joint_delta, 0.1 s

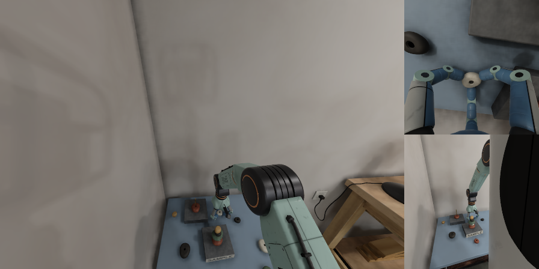R joints -11 46 84 -2 41 -63, 548 114 803, 2 1 -100, 24 97 1, 30, tips 0 -23 132, 20 12 132, -19 11 132. Torso joints 256. Base. Camera 66 210 1535, 90 0 -44, 0 -100 0

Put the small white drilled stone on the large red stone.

R500500500500500500484t500502499i497499499m502498498
